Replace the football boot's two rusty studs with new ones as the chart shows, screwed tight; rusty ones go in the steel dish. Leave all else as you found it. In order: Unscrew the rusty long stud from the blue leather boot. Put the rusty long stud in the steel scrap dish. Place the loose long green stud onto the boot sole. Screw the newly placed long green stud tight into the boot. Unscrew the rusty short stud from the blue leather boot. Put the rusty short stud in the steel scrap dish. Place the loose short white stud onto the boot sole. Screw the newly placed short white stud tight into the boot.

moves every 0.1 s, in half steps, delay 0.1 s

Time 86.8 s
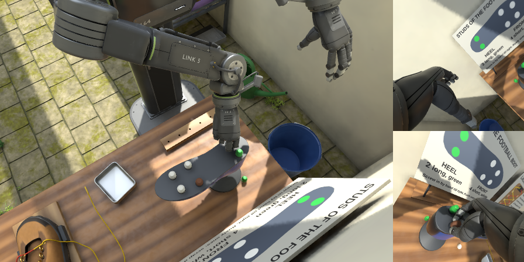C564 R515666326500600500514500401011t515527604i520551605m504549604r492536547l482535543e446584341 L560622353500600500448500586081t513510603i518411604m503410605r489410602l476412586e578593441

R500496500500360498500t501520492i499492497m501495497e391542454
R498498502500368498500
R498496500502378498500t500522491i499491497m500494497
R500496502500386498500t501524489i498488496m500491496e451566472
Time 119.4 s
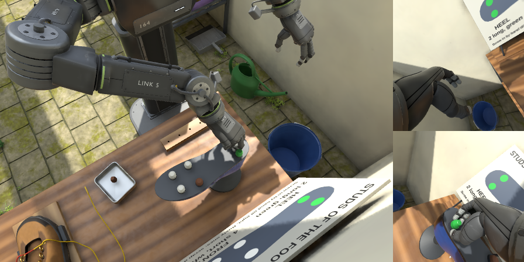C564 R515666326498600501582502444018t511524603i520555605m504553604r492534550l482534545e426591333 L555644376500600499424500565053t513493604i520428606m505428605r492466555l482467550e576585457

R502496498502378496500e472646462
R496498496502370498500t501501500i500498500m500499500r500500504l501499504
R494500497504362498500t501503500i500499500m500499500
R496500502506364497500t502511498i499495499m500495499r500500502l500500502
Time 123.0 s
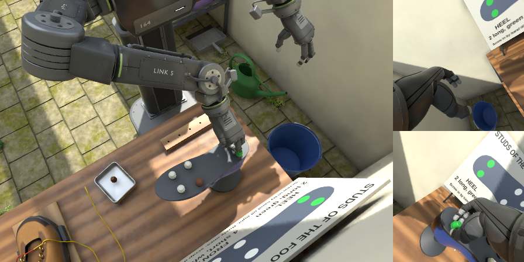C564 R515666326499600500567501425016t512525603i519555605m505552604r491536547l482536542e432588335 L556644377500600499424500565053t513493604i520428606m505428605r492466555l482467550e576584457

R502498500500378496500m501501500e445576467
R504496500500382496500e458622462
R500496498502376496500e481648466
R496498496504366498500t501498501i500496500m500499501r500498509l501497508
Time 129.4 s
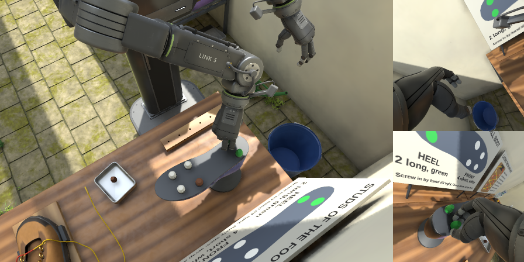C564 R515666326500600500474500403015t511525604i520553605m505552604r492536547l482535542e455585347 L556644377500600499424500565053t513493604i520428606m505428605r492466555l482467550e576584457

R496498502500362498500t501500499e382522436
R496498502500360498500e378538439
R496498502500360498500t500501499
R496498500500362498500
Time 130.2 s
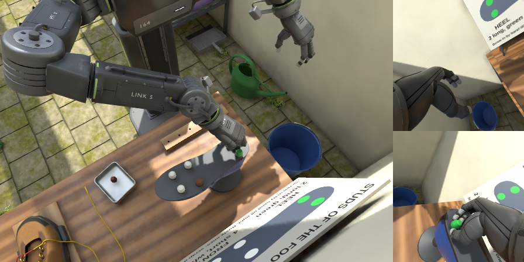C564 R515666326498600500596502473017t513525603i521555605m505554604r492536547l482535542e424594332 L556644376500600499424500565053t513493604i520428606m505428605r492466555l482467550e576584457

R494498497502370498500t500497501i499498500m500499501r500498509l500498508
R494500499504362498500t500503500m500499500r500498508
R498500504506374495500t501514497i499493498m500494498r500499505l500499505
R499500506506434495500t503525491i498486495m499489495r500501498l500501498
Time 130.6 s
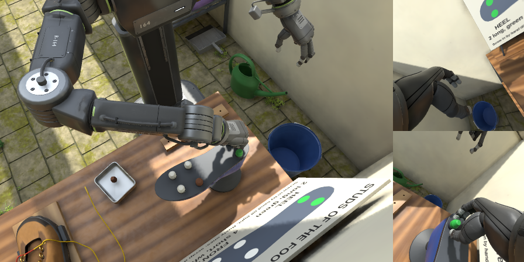C564 R515666325498600498589503545019t513523604i520555605m505553605r492534553l482533548e424615328 L555644376500600499424500565053t513493604i520428606m505428605r492466555l482467550e576584457

R498498504504506498500t503524490i498486495m499489495r500500498l501500498e494498501
R496496504500572500500t503524490i498486496m499490496r500500498l501501498
R496498504500610500500m500491496r500500498l501501498
R496498504500626498500t504524490i497485495m500490496l500500498
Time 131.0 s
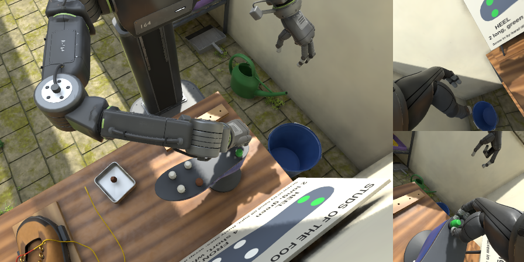C564 R515666325499600500582501557010t512528603i520553605m504549603r492534552l482533547e426617328 L556644376500600499424500565053t513493604i520428606m505428605r492466555l482467550e576584457

R498498504502626498500i497485494r500500498l500500498e473412511
R498498504502624498500t505522490m500491496r500500498l500500498e497426512
R498498504502622496500t504520492i498487496m501492497
R500498504500626496500t504517493i498489496m501494497r500501498
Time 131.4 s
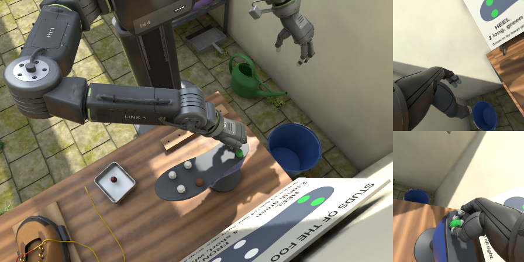C564 R515666326498600500600502496009t512529603i520552605m504549604r492534550l482534545e420605329 L555644377500600499424500565053t513493604i520428606m505428605r492466555l482467550e576584457

R500498504498632496500t504516494l500501499
R502498504498638498500t504514496i497491497m500495498e590474520
R502498504498640498500t504512496m500496498r499501499e618448541
R502498502496642500500i498492497e637424566
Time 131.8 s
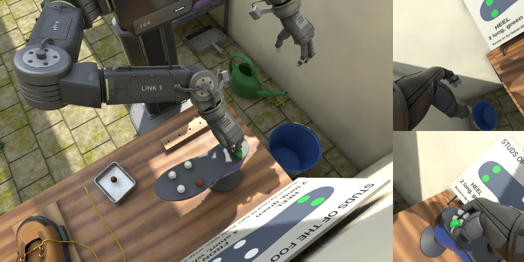C564 R515666326499600502563502422010t511528603i521552605m505549604r492535548l482535543e428600331 L555644377500600499424500565053t513493604i520428606m505428605r492466555l482467550e576584457

R500498502496642502500m500496499e647418589
R500498500496630502500t502507498i499496499m500498499e635436594
R502496500496608500500t500500501i499500500m500500501r501500500e603468575
R500496498496550498500t500499500i499501500m500501500
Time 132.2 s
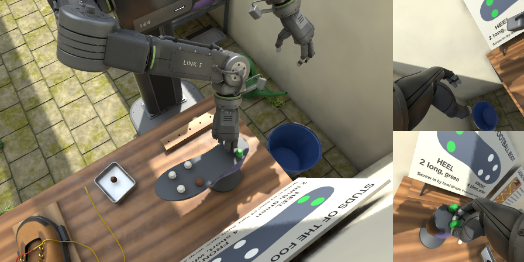C564 R515666326500600502495502400011t511528603i521552605m505549604r491536547l482535543e451587343 L556644377500600499424500565053t513493604i520428606m505428605r492466555l482467550e576584457

R500498498498472498500t501499500i500502500m500502500e493480509
R498498500498408500500t501499499i500503500m500502499e437488470
R496498500498374500500t501499499m500502499e401504445
R496498502500364500500m500502500
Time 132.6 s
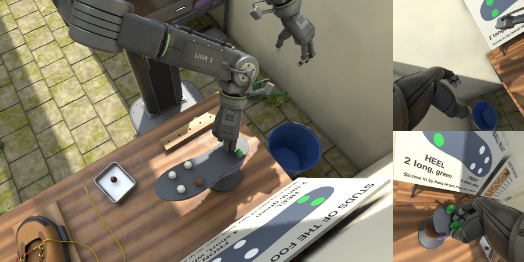C564 R515666326500600500477500403016t510524604i520553605m505552604r492536547l482535543e453584346 L556644377500600499424500565053t513493604i520428606m505428605r492466555l482467550e576584457

R496498502500360498500e378536437
R496498502500360498500
R496498502502362498500
R498498502502368498500t500500501m501502501r500499501l500500501
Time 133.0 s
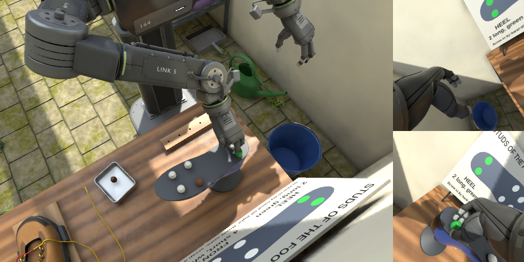C564 R515666326499600500554501416019t511524603i520556605m505553604r492536547l482535543e433588336 L556644377500600499424500565053t513493604i520428606m505428605r492466555l482467550e576584457

R502498500502378496500m501503501e443560471
R504498500500386496500e455602464
R502496498502382496500r499500501l500499501e468644463
R496498498502372496500t501501500i500498500r499499507l501498506
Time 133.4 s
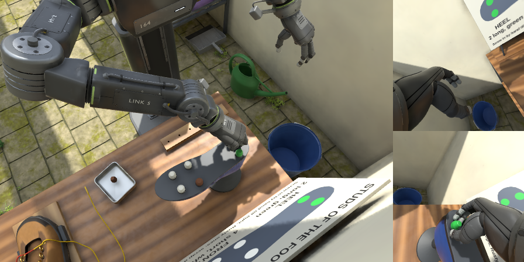C564 R515666326498600500599502484019t511523604i520556605m505555605r492535548l482535544e422597331 L556644377500600499424500565053t513493604i520428606m505428605r492466555l482467550e576584457

R494500499504364496500t501502500i500499500
R496500500506364497500t502510498i499495499m500496499r500500504l500499504
R500498504506396497500t503520494i499491497m499491497r500501499l500500499
R501498506504440498500t504527488i498485495m499487494r500500497
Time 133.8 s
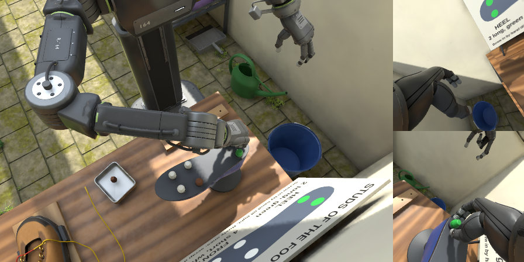C564 R515666325499600498582502557017t512526604i520555605m505554605r491534555l482533549e426617328 L555644376500600499424500565053t513493604i520428606m505428605r492466555l482467550e576584457

R497496506m499490495r500500498
Rt503525488i498486495m500491496r500500498l501501498
R497496506r500500498
Ri498485495r500500498l501500498
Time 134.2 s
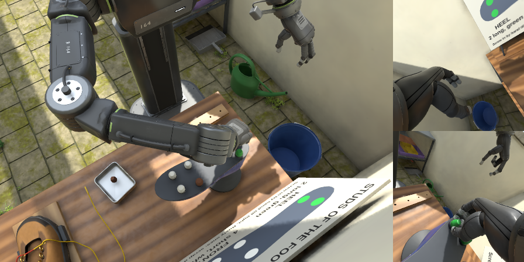C564 R515666325500600500565500576010t512530603i520554605m504550603r492534552l482533547e432620328 L556644376500600499424500565053t513493604i520428606m505428605r492466555l482467550e576584457

R497496506500508500500r500500498l500500498
R497496506500530500500e480490496
R496498504500560500500t505523490i497488495m500491496r500501498l500500498
R496498504500596502500t506521491i497489496m500492497r500501498l500501498e441462493
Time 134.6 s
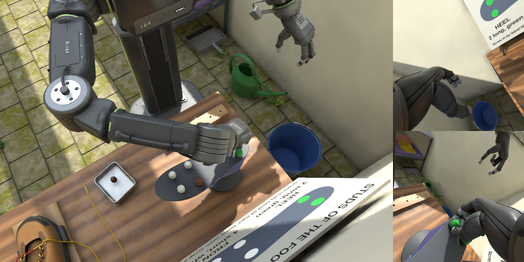C564 R515666325500600500569500573010t510529603i521553605m505550604r492534550l482534545e430620328 L556644376500600499424500565053t513493604i520428606m505428605r492466555l482467550e576584457

R496498504500618500500t506519492i498490496m499493497
R498498504502628498500t506518493i499490497r500501499e456416506
R498496504502626496500
R499498506502622496500t505520492e501432512
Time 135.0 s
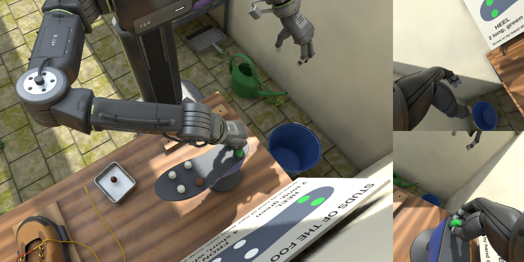C564 R515666325498600499596502529010t511529603i520553605m505550604r492535548l482535543e421611328 L555644377500600499424500565053t513493604i520428606m505428605r492466555l482467550e576584457

R501498506502622496500t505519492i497488496m500495498
R503498506500628496500
R502496504498634496500
R504496502498640496500t506520492m501494498e597470523
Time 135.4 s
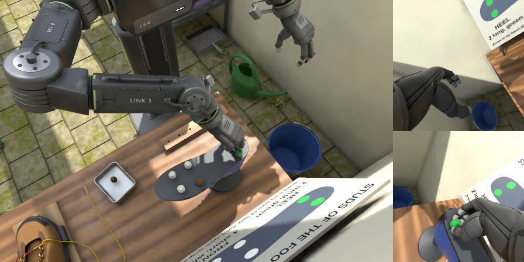C564 R515666326498600501586502450009t511530603i520554605m504550604r492536547l482535543e422601330 L555644376500600499424500565053t513493604i520428606m505428605r492466555l482467550e576584457

R504498502498642498500e621442545
R504498502496642500500e639420572
R502498500496642502500t505518493i498490497m500496498e647420593
R502496500494626501500t502509497i499496499m500498499e629442593
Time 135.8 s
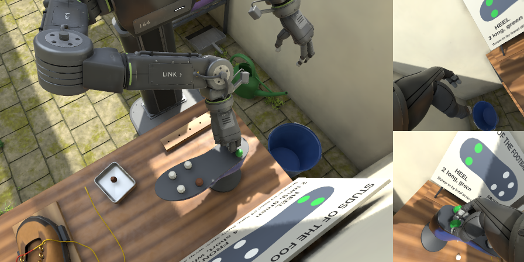C564 R515666326500600502522502402010t511529604i520553605m505549604r492536547l482535543e440593336 L555644377500600499424501565053t513493604i520428606m505428605r492466555l482467550e576584457

R502496498494602501500t500500499i500501500m499500500e595472572
R502496498496534498500t500499500i500501500m500501500
R500496496498458498500t501499500i500502500m500501500
R498498498500400498500t502499500i500503500m500502500e426490461
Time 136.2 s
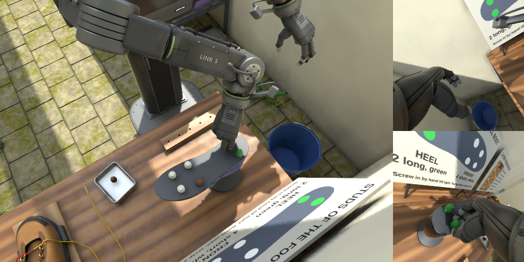C564 R515666326500600500464500407013t509527603i520554605m504551604r492536547l482535543e457586348 L556644377500600499424500565053t513493604i520428606m505428605r492466555l482467550e576584457

R496498500500372500500t502500500i500502500e396504443
R496498502500362498500t502501500i500501500
R496498502500360498500i500499500e378536439
R496498502500360498500t501501499
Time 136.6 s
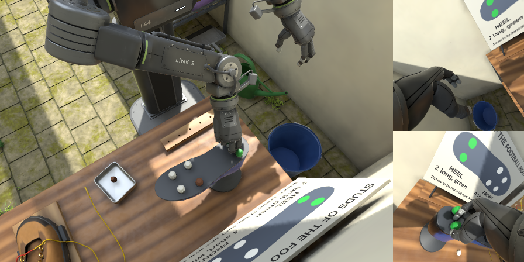C564 R516666326499600500529501404018t512524604i520556605m504553604r492536547l482535543e442585340 L556644377500600499424500565053t513493604i520428606m505428605r492466555l482467550e576584457

R494498501500362498500t500501499
R496500500502370498500
R502500500502380496500m501503500e443570469
R504498502502386496500e454616462
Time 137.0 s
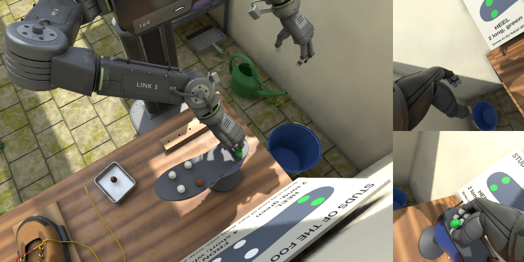C564 R514666326498600500585502447017t512525603i520556605m504552604r492536547l482535543e426591333 L555643376500600499424500565053t513493604i520428606m505428605r492466555l482467550e576584457

R500496500502380496500e475646464
R496498498504370496500t501497501i500497500m501500501r500498508l500498507
R496498498506364495500i500496500m500498501
R498500502506372495500
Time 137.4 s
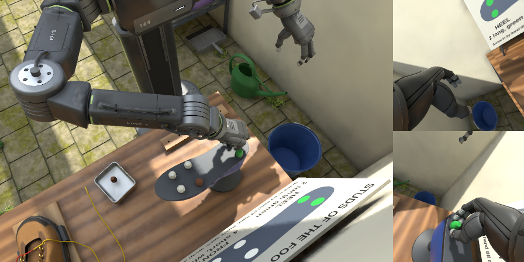C564 R515666326498600498597503524018t512524604i520555605m505554604r492535549l482534544e421611328 L556643377500600499424500565053t513493604i520428606m505428605r492466555l482467550e576584457

R499498506504428496500t500504500i500497499m499500500
R499498506502498498500t501514497i499493498m500497498r500501499l501501499e500500502
R496498502500566500500t502523492i498490496m500492496r500500497l501500498e455472496
R494498501500608500500t503522491i498489496m500491496
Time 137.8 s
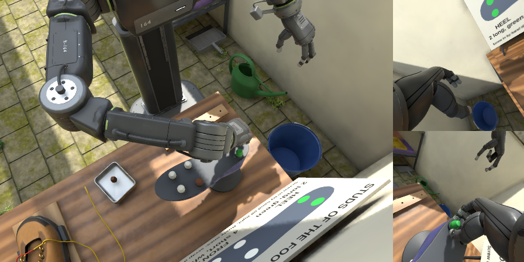C564 R516666326500600500575500567015t513525604i520552605m505552604r492534555l482533550e428619328 L556644377500600499424500565053t513493604i520428606m505428605r492466555l482467550e576584457

R496498502500622500500t504522490i498488495m500492496r500500498l500500498
R498496502502622498500t504522491i498486495m500491496r500500498l500500498e473412511
R498498504502620496500t503521491r500500498e495422512
R498498504500618496500m499491496r500500498l501501498e515448511
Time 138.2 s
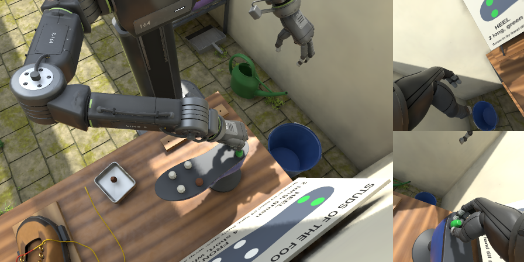C564 R515666326498600500600502507011t512528603i520552605m505551603r492534552l482533547e420608328 L555644377500600499424500565053t513493604i520428606m505428605r492466555l482467550e576584457

R498496504500622496500r500500498
R500496502498630498500
R500496502498636498500t505521491r500500498l500500498e586476518
R500498500498640500500e614454536
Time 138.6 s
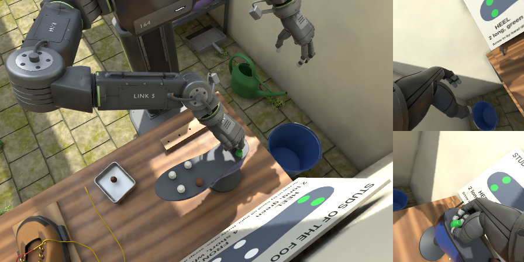C564 R515666326499600501585501448010t511529603i520552605m504551603r492534550l483534545e424601330 L556644377500600499424500565053t513493604i520428606m505428605r492466555l482467550e576584457

R500498500498642500500e634428562
R500498500496642502500e646420585
R500496500496634502500t503514495i499492497m500495498e639432596
R500494500496612502500t501503500i500499500m500499500e610462580
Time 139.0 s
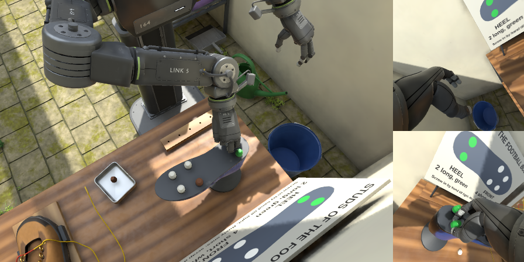C564 R515667326501600502520502402010t511528603i520551605m504550603r492534548l482534543e444591338 L555644377500600499424500565053t513493604i520428606m505428605r492466555l482467550e576584457

Rt500499500i500501500m500501500
R498496498498488500500t501499500i500502500m500502500e503482514
R496498500500418500500t501499499i500503500e448484477
R496498502500378500500e405500446
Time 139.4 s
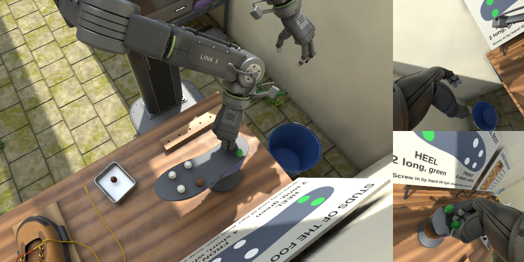C564 R516666326501600500467500406015t510525604i520552605m504552604r492534548l482534543e456585347 L556644377500600499424500565053t513493604i520428606m505428605r492466555l482467550e576584457

R496498502500364500500t501502499
R496498502500360500500e380536435
R496500502500358500500
R496500502500360500500
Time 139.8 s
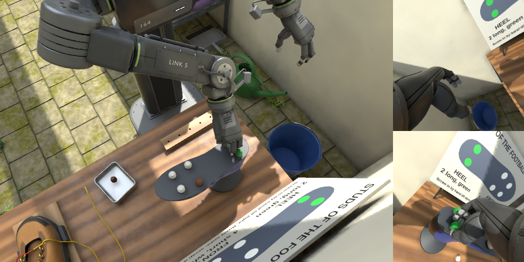C564 R515666326500600500540501408017t511524603i520555605m504552604r492534548l482534543e439586339 L556644377500600499424500565053t513493604i520428606m505428605r492466555l482467550e576584457

R496500500500366498500
R500498500500374496500e441554471
R504498502500384496500e451596464
R504496500502382496500e468636463
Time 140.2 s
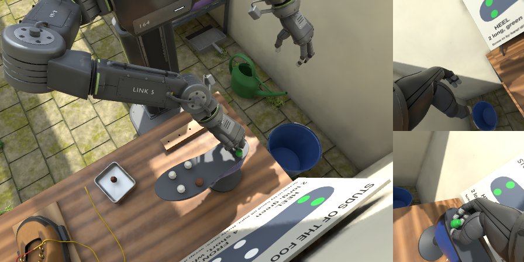C564 R514666326498600500590502457016t511525603i520556605m504552603r492534548l482534543e425592333 L555643376500600499424500565053t513493604i520428606m505428605r492466555l482467550e576584457

R498498498502374498500t500499501m501502501r500500502l500500502
R496498498504364498500t501498501i500498500m501501501r500500507l500499507
R496500500504360498500t502509499i499495499m501498500r499500506l500499505
R499498506506388495500t503520494i498489497m500491497r499501502l500500502
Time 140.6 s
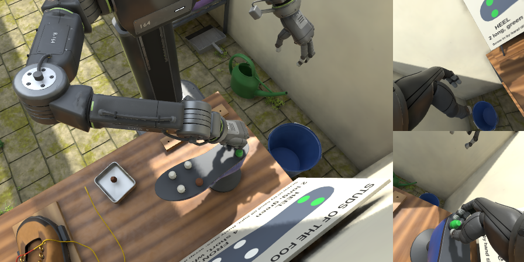C564 R515666325498600498593502535018t512524604i520555605m505553604r492533551l482533546e423613328 L555644377500600499424501565053t513493604i520428606m505428605r492466555l482467550e576584457

R499498506506432497500t503527489i498485495m500488495r500500498l500500498
Ri498486495
Rt503525489i498485495m499490496r500500498l501500498
Rt504524489m499489495r500500498l501501498
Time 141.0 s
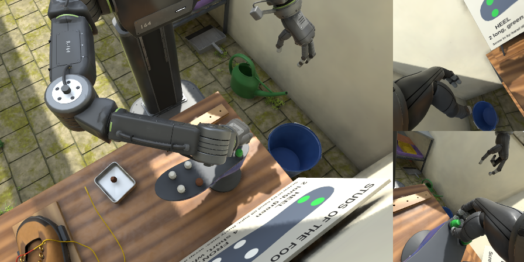C564 R516666325500600501565500576010t512529603i520553605m506550604r492534552l482533547e432620328 L556644376500600499424500565053t513493604i520428606m505428605r492466555l482467550e576584457

Rt505524489r500500498
R496498504500506500500r500500498l500500498
R496498504500526500500t506521491i498487495m500491496r500500498l500500498
R496498504498552500500t505519492i498489496m500492496r500501498e459486494
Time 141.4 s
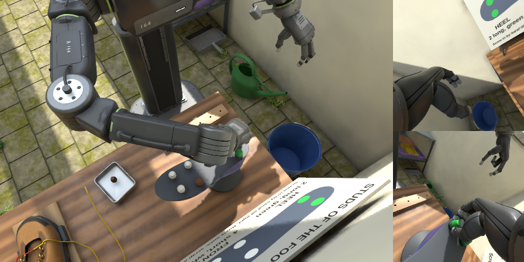C564 R515666325500600501565500576010t511529603i520552605m505550604r492534550l483534545e432620328 L556644376500600499424500565053t513493604i520428606m505428605r492466555l482467550e576584457

R496498504498588500500t506518493i498490496m500493497l500501499
R496498502498614500500t506516494i498491497m500494497e435444496
R496498504500626498500r499501499 Le499502494
R496498504502624496500l500501499e473410511
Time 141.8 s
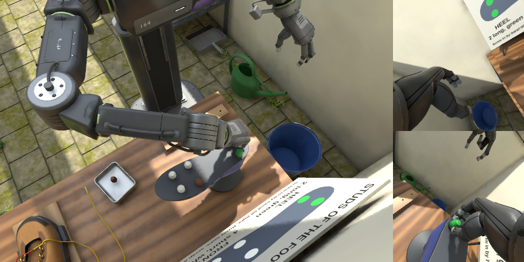C564 R515666325499600499591502542010t512528603i520553605m505550604r492534548l482534543e423615327 L556644377500600499424500565053t513493604i520428606m505428605r492466555l482467550e576584457

R497498506502620496500e495428512
R499498506502620496500t504518493i498488496m499493497r500501499
R501498506502624496500t504519492m499492497
R500498504500632496500t504520491i497487495
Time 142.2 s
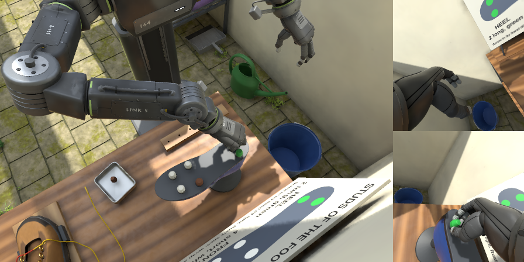C564 R515666325498600500598502480010t513529603i520553605m505550604r491535547l482535543e420603329 L556644377500600499424500565053t513493604i520428606m505428605r492466555l482467550e576584457

R502498504498638496500e586476518
R502498504496640498500t505520492e616452538
R502498504496642500500e636428564
R502498502496642500500t505522491e645420587
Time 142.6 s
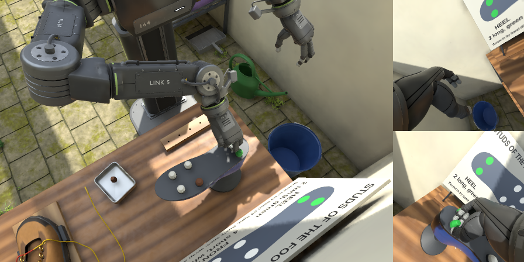C564 R515666326500600502547502412010t512528603i519552605m505549604r492536547l482535542e433598332 L555644377500600499424500565053t513493604i520428606m505428605r492466555l482467550e576584457

R500498500496632500500t503513496i499493498m500496498e635434594
R502496500496610500500t500501500i500499500m500499500e603464577
R502496498496558498500t500499500i500501500m500501500
R500498498498480498500t501499500i500502500m500502500e499480512
